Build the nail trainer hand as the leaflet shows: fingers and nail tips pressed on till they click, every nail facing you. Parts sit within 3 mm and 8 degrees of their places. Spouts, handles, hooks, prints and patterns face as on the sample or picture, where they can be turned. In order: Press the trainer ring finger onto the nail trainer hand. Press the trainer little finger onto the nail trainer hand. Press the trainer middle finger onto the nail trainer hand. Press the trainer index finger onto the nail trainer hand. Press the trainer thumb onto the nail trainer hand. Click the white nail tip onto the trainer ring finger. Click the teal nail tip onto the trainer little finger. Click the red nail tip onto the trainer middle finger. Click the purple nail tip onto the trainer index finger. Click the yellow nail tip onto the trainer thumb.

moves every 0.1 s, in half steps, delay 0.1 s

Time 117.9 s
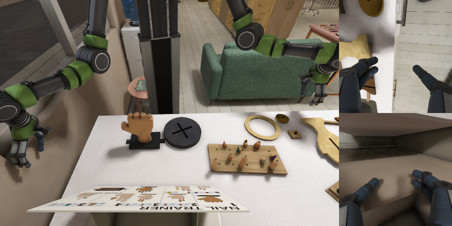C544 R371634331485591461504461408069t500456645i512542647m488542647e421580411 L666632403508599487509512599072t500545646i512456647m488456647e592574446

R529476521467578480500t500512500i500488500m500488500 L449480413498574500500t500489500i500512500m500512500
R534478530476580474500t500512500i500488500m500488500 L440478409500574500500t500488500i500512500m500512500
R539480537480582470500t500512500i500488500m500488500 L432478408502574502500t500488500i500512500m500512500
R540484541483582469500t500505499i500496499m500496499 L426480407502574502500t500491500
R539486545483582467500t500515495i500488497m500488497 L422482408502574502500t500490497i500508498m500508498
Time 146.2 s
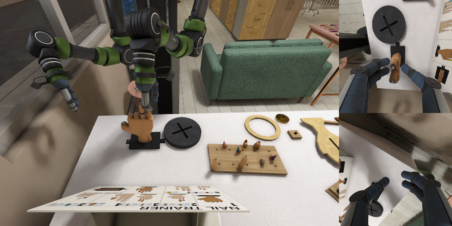C544 R404609371512598483445521581026t500478646i512521647m488521647e443592452 L485595355502599510489511401023t500521645i512480646m488480647e524576434

L627530452499458496500
L633538445496456497500
L635542443494454497500
L635544443494456497500
L635544445495456495500
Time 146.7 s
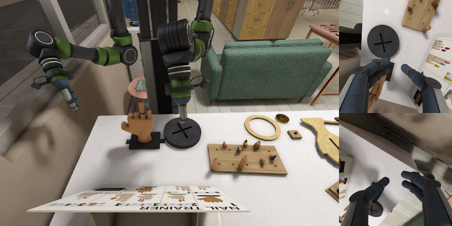C544 R404609370512598483445521581026t500478646i512521647m488521647e443592452 L511601344501599510518510402023t500521645i512480646m488480647e533577432

L636544447492456497500
L636544449492456497500
L636546451490458496500
L631546452490460496500
L624546457490462498500
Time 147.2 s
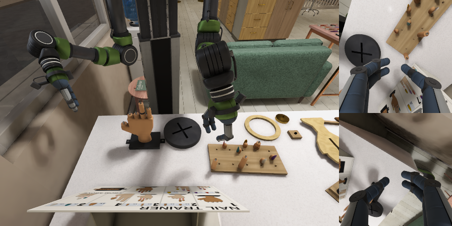C544 R404609370512598483445521581026t500478646i512521647m488521647e443592452 L539611333500600506548505413023t500521645i512480646m488480647e542576428

L611546463490466498500
L594546473492470499500
L572544479494476499500
L549540488494484499500
L527538494
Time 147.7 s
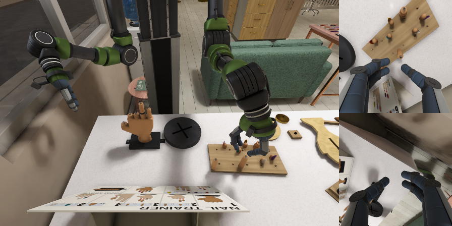C544 R404609370512598483445521581026t500478646i512521647m488521647e443592452 L561621324500600501568501427023t500521645i512480646m488480647e549573423

L512528500
hold
hold
hold
L500500502
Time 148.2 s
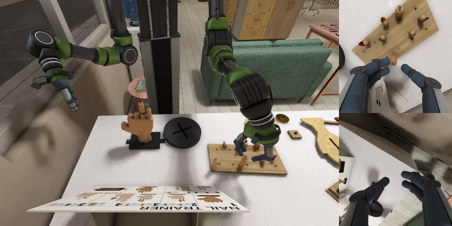C544 R404609371512598483445521581026t500478646i512521647m488521647e443592452 L565626323501600499570499429023t500521645i512480646m488480647e550573423

L499510504
L499520504502498502500
L501530506
L501534504
L501534504
L501530504
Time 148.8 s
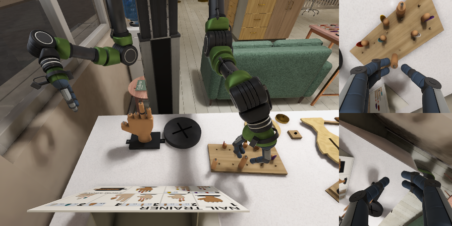C544 R404609371512598483445521581026t500478646i512521647m488521647e443592452 L564630324500600500571500429023t500521645i512480646m488480647e550573423

L502520502
hold
hold
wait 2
Lt500495500i500504500m500505500
hold
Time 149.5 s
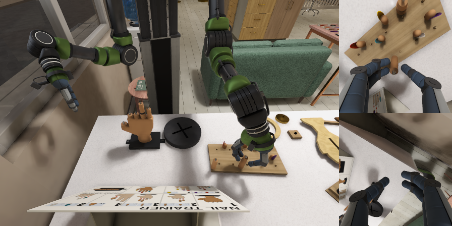C544 R404609371512598483445521581026t500478646i512521647m488521647e443592452 L565635324500600500571500430023t500520645i512480646m488480647e550573423

Lt500495500i500505500m500505500
Lt500495500i500505500m500505500
Lt500495500i500505500m500505500
Lt500495500i500505500m500505500
Lt500495497i500504498m500505498
